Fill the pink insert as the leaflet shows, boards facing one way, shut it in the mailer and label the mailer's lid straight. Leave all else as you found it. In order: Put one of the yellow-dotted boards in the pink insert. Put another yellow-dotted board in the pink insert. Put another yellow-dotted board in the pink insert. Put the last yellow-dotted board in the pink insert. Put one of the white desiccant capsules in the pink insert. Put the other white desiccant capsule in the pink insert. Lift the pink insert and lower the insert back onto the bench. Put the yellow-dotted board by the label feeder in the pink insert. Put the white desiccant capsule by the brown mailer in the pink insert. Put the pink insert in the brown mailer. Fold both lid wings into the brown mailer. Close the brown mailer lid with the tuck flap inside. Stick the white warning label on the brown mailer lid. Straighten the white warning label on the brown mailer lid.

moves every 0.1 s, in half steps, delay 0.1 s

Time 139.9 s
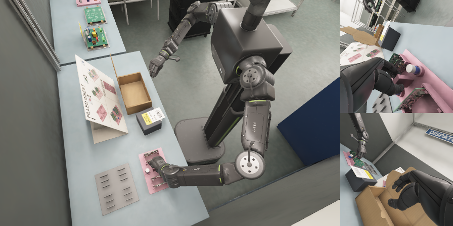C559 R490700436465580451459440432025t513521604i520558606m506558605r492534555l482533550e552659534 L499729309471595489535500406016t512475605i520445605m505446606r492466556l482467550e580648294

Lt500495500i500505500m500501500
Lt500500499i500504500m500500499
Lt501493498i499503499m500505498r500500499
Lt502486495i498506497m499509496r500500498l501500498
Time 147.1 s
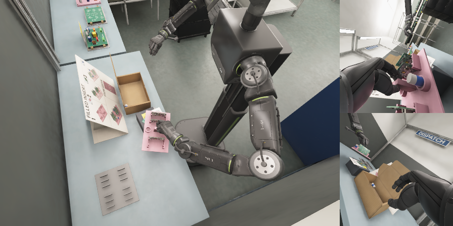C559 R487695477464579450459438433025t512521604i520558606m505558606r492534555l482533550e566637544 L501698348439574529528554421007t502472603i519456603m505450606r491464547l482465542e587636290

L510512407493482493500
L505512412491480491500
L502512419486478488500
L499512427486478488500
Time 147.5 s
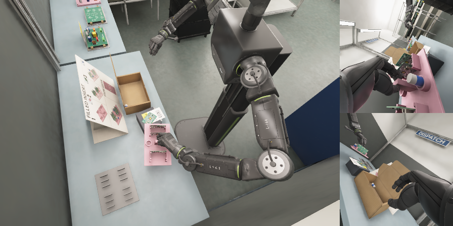C559 R487695477464579450459438433025t512521604i520558606m505558606r492534555l482533550e566637544 L502701332440577520538550422007t502472603i519456603m505450606r491464547l482465542e592633290

L497512432484478486500
L496512434486478486500
L494514434486478486500
L493520432486476486500
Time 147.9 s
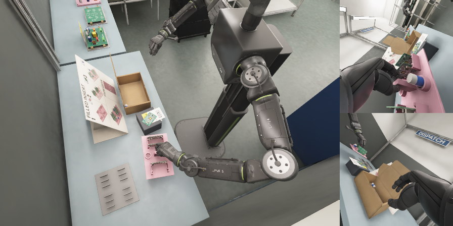C559 R487695477464579450459438433025t512521604i520558606m505558606r492534555l482533550e566637544 L502703320444583506550540424007t502472603i519456603m505450606r491464547l482465542e594631289

L494532438486478488500
L496542450488482490500
L499550468491488493500
L501554482
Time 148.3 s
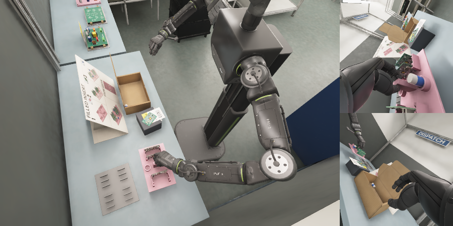C559 R487695477464579450459438433025t512521604i520558606m505558606r492534555l482533550e566637544 L501709310450586495562531428007t502472603i519455603m505450606r491464547l482465542e593631289

L503556491
L502556500
L502542502
hold
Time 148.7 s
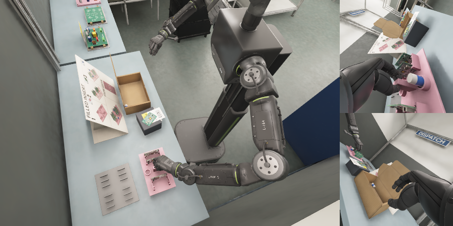C559 R487695477464579450459439433025t512521604i520558606m505558606r492534555l482533550e566637544 L501719309451587492563529428007t502472603i519455603m505450606r491464547l482465542e590636290

hold
hold
hold
hold
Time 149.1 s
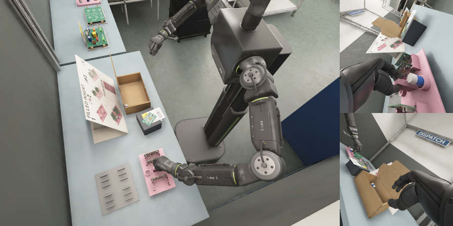C559 R487695477464579450459438433025t512521604i520558606m505558606r492534555l482533550e566637544 L501721309451587492563529428007t502472603i519455603m505450606r491464547l482465542e589638291

L502510502502498500500
L501522504506496501500
L501530504
L501530504504496501500
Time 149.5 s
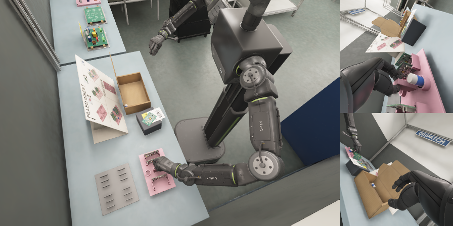C559 R487695477464579450459438433025t512521604i520558606m505558606r492534555l482533550e566637544 L500724309451587493564531430007t502472603i519455603m505450606r491464547l482465542e588641291

L503526504502498502500
L503520504
L502512502
L502506500
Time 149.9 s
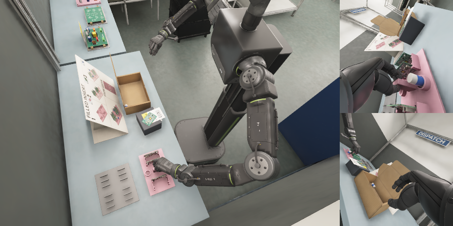C559 R487695477464579450459439433025t512521604i520558606m505558606r492534555l482533550e566637544 L500728309451587494565532431007t502472603i519455603m505450606r491464547l482465542e588643292

hold
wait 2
Rt504501500i500503500
Rt524513498i501519500m500510502r500499506l500500501
Rt540529487i502539494m500535501r498506527l500500512
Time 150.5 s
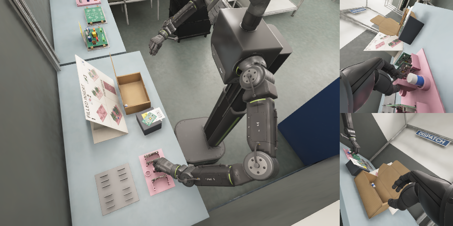C559 R487695477464579450459438433025t513521604i520559606m505558606r492534555l482533550e566637544 L500728309451587494565532431007t502472603i519455603m505450606r491464547l482465542e587644292

Rt540545474i502554479m499558489r494539545l493518534
Rt519551463i501542478m498556481r491577529l483554531
Rt495544467i500522485m498537480r492578504l483565513
Rt488526480i500507493r499550485l487552491
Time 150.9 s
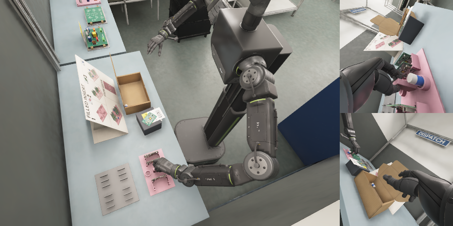C559 R487695477464579450459438433037t560561582i522611591m505612600r486567601l477548584e566637544 L500728309451587494565532431007t502472603i519455603m505450606r491464547l482465542e587644292

Rt491510493i500501499m500503496l496522488
Rt496497505i501494505m500479514r502496502l499505495
Rt494490512i502488510m500432514r504455514l503482510
Rt488485515i502478515m501411481r507421493l512446506
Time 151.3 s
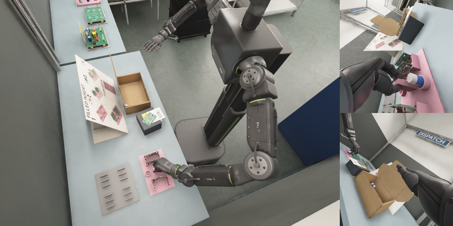C559 R487695477464579450459438433021t548586564i522616586m504623592r484615588l464599576e566637544 L500728309451587494565532431007t502472603i519455603m505450606r491464547l482465542e587644292

Rt482484512m501431452r506426460l516434478
Rt485489506r506458452l512452461
Rt490494503i500494503
Rt496498500m500500493l503499486
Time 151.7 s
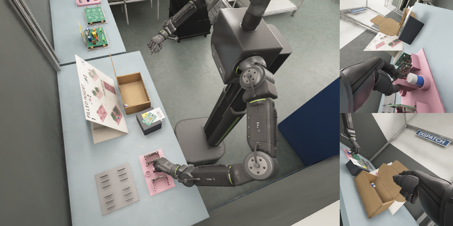C559 R487695477464579450459438433000t531569579i524595600m505534561r492531562l479531563e566637544 L500728309451587494565532431007t502472603i519455603m505450606r491464547l482465542e587644292

Rt499499499r500500495l501501495
Rt500498499r499501496 Lt502492498i500501500m500506497
Lt500499500i500501500m500501500
Lt500501500i500499500m500499500
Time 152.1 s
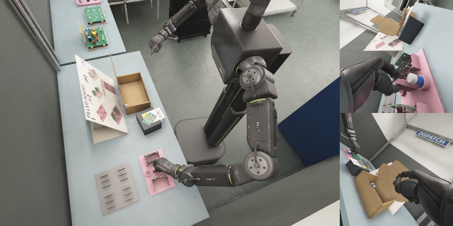C559 R487695477464579450459438433000t528567579i524592602m505534554r492531550l482531547e566637544 L500728309451587494565532431008t502473603i519455604m506449606r491464547l482465542e587644292

Lt500502500i500498500m500498500
Lt500502500i500497500m500498500
Lt500502500i500497500m500497500
Lt504507500i500491501m500493499r500500501l500501503
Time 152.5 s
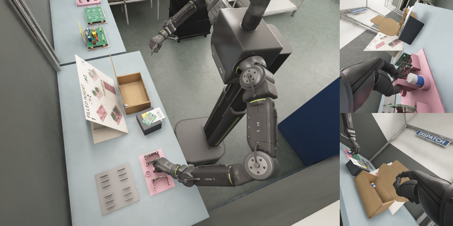C559 R487695477464579450459438433000t528565579i524592602m505534554r491531550l481531546e566637544 L500728309451587494565532431012t502475604i519453604m506447606r491464547l482465542e587644292

Lt507506500i500490501r500502505
Lt508504500i500491501r500501504l500502505
Lt506501501l500501503
Lt504500501r500500502
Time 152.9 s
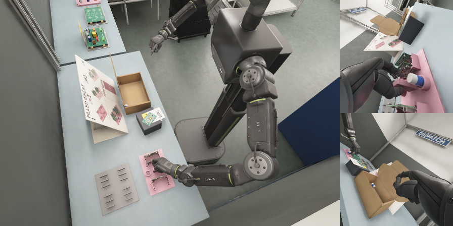C559 R487695477464579450459438433000t528565579i524592602m505534554r491531550l481531546e566637544 L500728309451587494565532431026t509481604i519443605m506441605r491466551l482467546e587644292

Ll501500501
R496502484501502496500 L502490502i500499500r500500502l501500501
R485508456504506489500 L502470502r500500502l501500501
R475514429507510483500 L502452500l500500501
R474518421509512480500 L503446504500500498500r500500502l500500502
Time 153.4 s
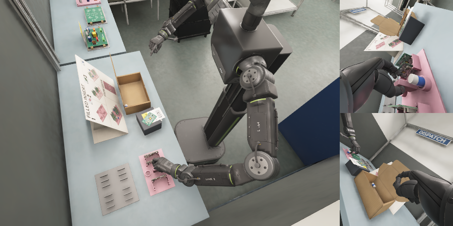C559 R486696474465580450457440433000t528565579i524592602m505534554r491531550l481531546e564637544 L500727310451587494565532431027t512481605i519441605m506440605r492466553l482467548e588643292

R476516425509512480500 L506448511500498498500
R477514433507512483500 L509452519499496496500
R478512437505512483500 L512454522499496496500r500501500
R481510444506510485500 L513466528499494494500
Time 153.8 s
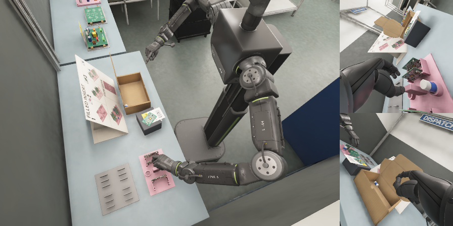C559 R482699462472585456446448433000t528565579i524592602m505534554r491531550l481531546e553640542 L501718311452587493566531431027t512481605i519441605m506440605r492466555l482467550e591637290

R484508450506508487500 L515480532499494494500
R485508456504506489500 L516492538499492492500
R486508460504506489500 L519498544498492490500
R488508459504506489500 L521500545498492490500
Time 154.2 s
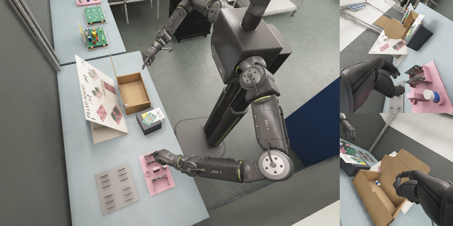C559 R478701452477589460438455435000t528565579i524592602m505534554r491531550l481531546e542641538 L503714316456589490570527434027t512481605i519441605m506440605r492467555l482467550e594635290

R487508457504506489500 L524500547498492490500e530534510
R480514436508510485500 L536508563496488486500
R470520412509514478500 L551518583493484481500
R460526389512518472500 L569530594493480479500
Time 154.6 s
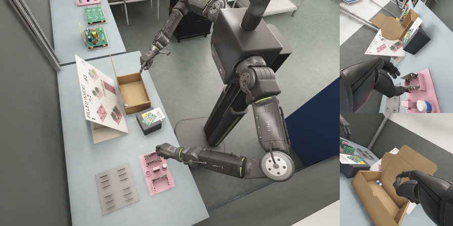C559 R475704444482592464432462437000t528565579i524592602m505534554r491531550l481531546e533645532 L507715325463592487575521437027t512481605i519441605m506440605r492467555l482467550e600642292

R457528377513518470500 L579538593493480481500
R456528375513518468500 L587546588493480483500
R458528375513518470500 L590552585495482483500
R462536388512516474500 L594556583496484484500
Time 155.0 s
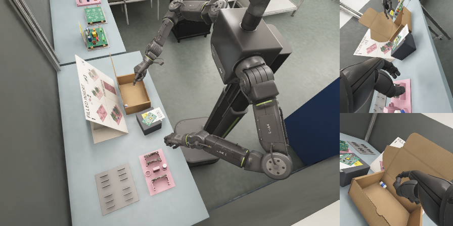C559 R468709425495596472421479442000t528565579i524592602m505534554r491531550l481531546e517653515 L520722340475595479583510445027t512481605i519441605m506440605r492467555l482467550e609655299

R469550406509514480500 L597560580496486484500
R475562429 L597562578496488486500
R482570450 L597564578496488486500
R489570467500502498500 L597564578496488484500
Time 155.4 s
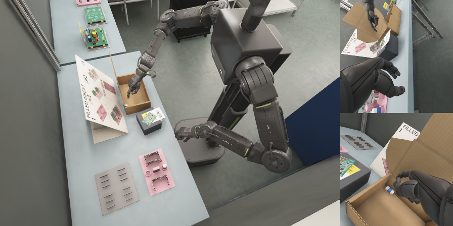C559 R464716411504597476416491447000t528565579i524592602m505534554r491531550l481531546e510657502 L534731351484596476587502452027t512481605i519441605m506440605r492467555l482467550e617664307

R492568477500502500500 L597562576496488484500
R496564484 L574546557496490488500
R496558488 L544526536
R499544494e505516477
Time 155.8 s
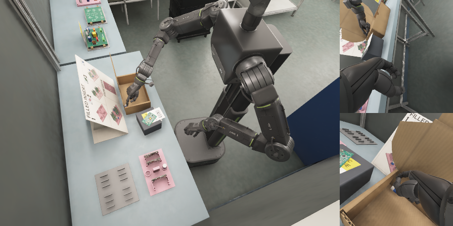C559 R462727406505597477415492447000t528565579i524592602m505534554r491531550l481531546e510663493 L549741362493596473590494458027t512481605i519441605m506440605r492467555l482467550e628671321

hold
hold
hold
hold
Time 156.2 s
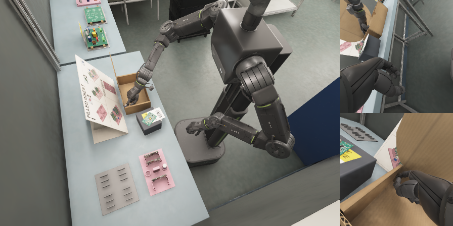C559 R461733405505597477415492448000t528565579i524592602m505534554r491531550l481531546e511665491 L551742364495596473591493459027t512481605i519441605m506440605r492467555l482467550e630672323

R502510502
R504520501
R504528499 L502500500
R502526500
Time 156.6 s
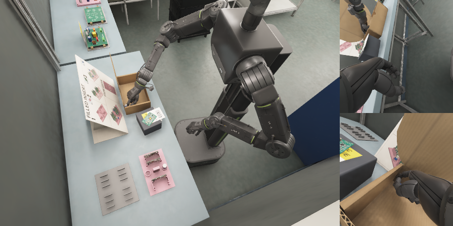C559 R462734405505597477415492448000t528565579i524592602m505534554r491531550l481531546e511666490 L551742364495596473591493459027t512481605i519441605m506440605r492467555l482467550e630672323

R500524502
R501520504
R500514510
R498508514
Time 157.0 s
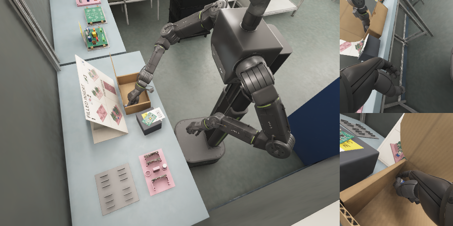C559 R462738405505597477415492448000t528565579i524592602m505534554r491531550l481531546e512668489 L551742364495596473591493459027t512481605i519441605m506440605r492467555l482467550e630672323

R495502521
R494500523
R490498528
R491498532
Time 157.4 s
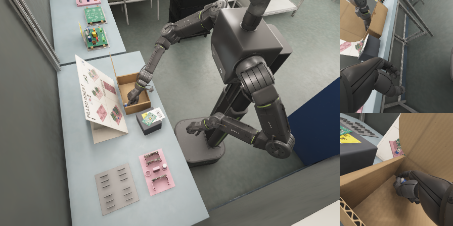C559 R461739408505597477415491448000t528565579i524592602m505534554r491531550l481531546e512668490 L551742364495596473591493459027t512481605i519441605m506440605r492467555l482467550e630672323

R489498534
R489498534
R489498534
R489500534
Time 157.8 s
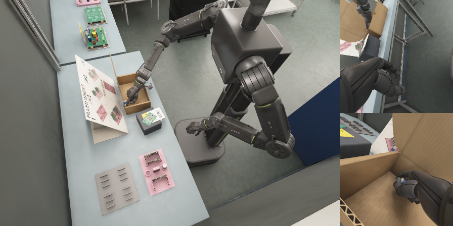C559 R459739414505597477415491448000t528565579i524592602m505534554r491531550l481531546e512666494 L551742364495596473591493459027t512481605i519441605m506440605r492467555l482467550e630672323

R490500530
R492498526
R498490514
R505478503
